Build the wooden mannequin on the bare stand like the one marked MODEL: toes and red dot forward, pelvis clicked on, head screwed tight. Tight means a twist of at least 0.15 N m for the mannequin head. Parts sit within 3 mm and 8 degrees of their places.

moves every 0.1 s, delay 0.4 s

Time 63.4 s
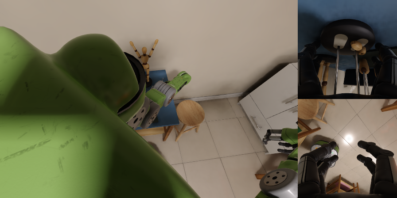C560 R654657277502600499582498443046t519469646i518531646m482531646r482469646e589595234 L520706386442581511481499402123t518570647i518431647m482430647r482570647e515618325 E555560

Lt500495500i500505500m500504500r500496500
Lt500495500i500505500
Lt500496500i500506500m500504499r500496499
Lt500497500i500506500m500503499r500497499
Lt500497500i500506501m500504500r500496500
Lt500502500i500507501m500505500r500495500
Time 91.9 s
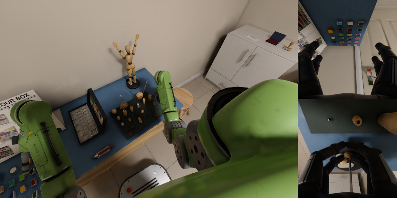C555 R524684379509599507438500579000t519490644i518505643m482515646r482485646e531637299 L377635276452581467556500417124t518570647i518430646m482430647r482570647e442612233 E471554

R497453488499523500500
R500454494499523500500
R504448505499526500500
R507446519500528500500
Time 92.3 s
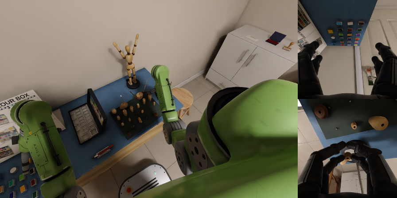C555 R521668372512599505460500592000t519490644i518505643m482515646r482486646e529634298 L377635276452581467556500417124t518570647i518430646m482430647r482570647e442612233 E471554

R512456533500528500500
R515474537500525500500
R513494529500517500500
R509505517501510500500
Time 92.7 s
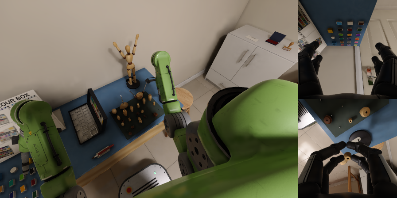C555 R521648372512599500494500600000t519490644i518505643m482515646r482486646e529616300 L377635276452581467556500417124t518570647i518430646m482430647r482570647e441613234 E471554

R505506506501504500500
hold
hold
R500500498
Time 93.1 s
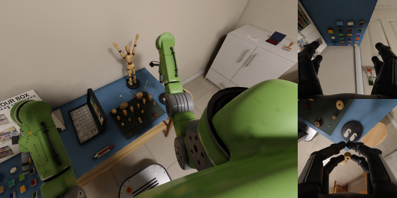C555 R526640384512599496524501597000t519490644i518505643m482515646r482486646e529601313 L377635275452581467556500417124t518570647i518430646m482430647r482570647e442613233 E471554

hold
hold
R499500499
R499500499
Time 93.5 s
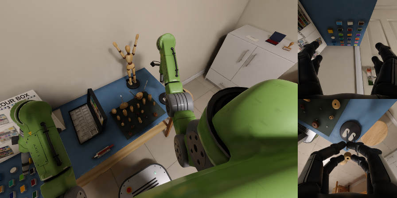C555 R527641386512599496527500596000t519490644i518505643m482515646r482486646e530603316 L377635276452581467556500417124t518570647i518430646m482430647r482570647e442613233 E471554

hold
hold
R498503499500503499500
R496507500500506499500
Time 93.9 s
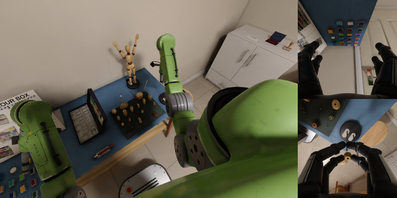C555 R526641386512599496526500596000t519490644i518505643m482515646r482486646e530603315 L377635275452581467556500417124t518570647i518430646m482430647r482570647e442612233 E471554

R497508500501506499500
R499506499
R501506498500501500500
R502506498
R501507499
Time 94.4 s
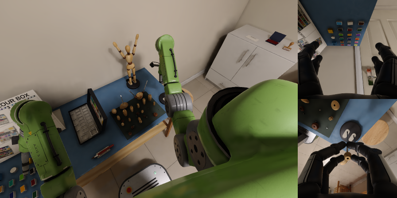C555 R526643386512599496530500595000t519490644i518505643m482515646r482486646e529604316 L377635276452581467556500417124t518570647i518430646m482430647r482570647e442613233 E471554

R500510499
R500516499500500498500
R500521499499500496500e496511500
R500524499498500495500e495509500
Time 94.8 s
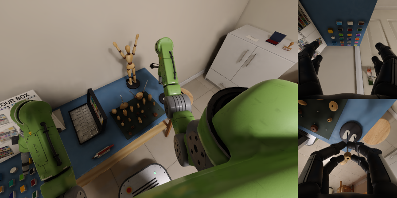C555 R526646386513599496533500594000t519490644i518505643m482515646r482485646e529607316 L377635275452581467556500417124t518570647i518430646m482430647r482570647e442612233 E471554

R499526499498500494500
R500527499
R500527499500500498500
R500528498
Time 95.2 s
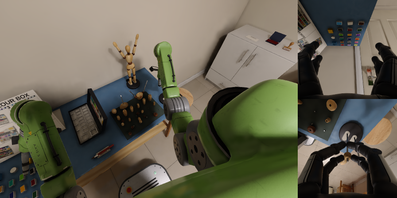C555 R526652386515599495533500594000t519490644i518505643m482515646r482485646e528611316 L377635276452581467556500417124t518570647i518430646m482430647r482570647e442612233 E471554

R500529498
R501529499
R501529499
R500528499
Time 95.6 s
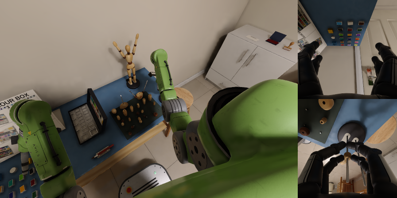C555 R526663386521597492533500594000t519490644i518505643m482515646r482485646e527616316 L377634275452581467556500417124t518570647i518430646m482430647r482570647e442612233 E471554

R500526498
R500520498
R501512499
R501506499
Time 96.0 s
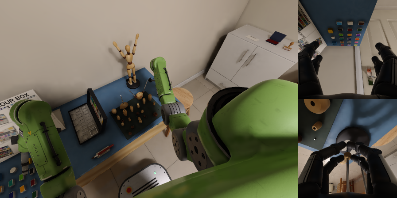C555 R526675386521597492533500594000t519490644i518505643m482515646r482485646e527622316 L377634275452581467556500417124t518570647i518430646m482430647r482570647e442612233 E471554

hold
hold
hold
R500499499500504500500
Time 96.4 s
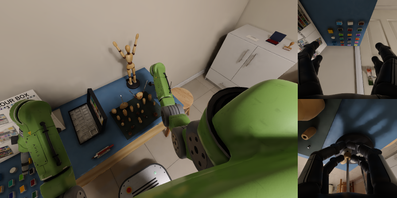C555 R526684386521597493533500594000t519490644i518505643m482515646r482485646e527625315 L377634275452581467556500417124t518570647i518430646m482430647r482570647e442612233 E471554

R501499500500506500500
R501499500500505500500
hold
hold
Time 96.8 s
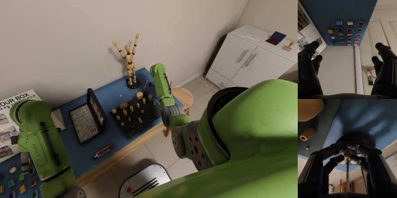C555 R526685386521597493534500594000t519490644i518505643m482515646r482485646e527625315 L377634275452581467556500417124t518570647i518430646m482430647r482570647e442612233 E471554

Ri500501500
Rt500498501i500504501m500494498r500506498
Rt500493502i500510503m500501499r500499499
Rt500490502i500514503m500505500r500495500
Rt500491502i500512503m500506500r500494500
hold
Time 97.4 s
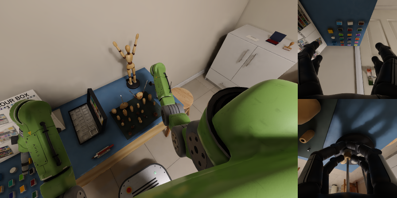C555 R526685386521597491539500592000t519490644i518505643m482515646r482485646e527624316 L377634275452581467556500417124t518570647i518430646m482430647r482570647e442612233 E471554

R500497499
R500487499r500499500
R500474499m500499500
R500458499m500499500
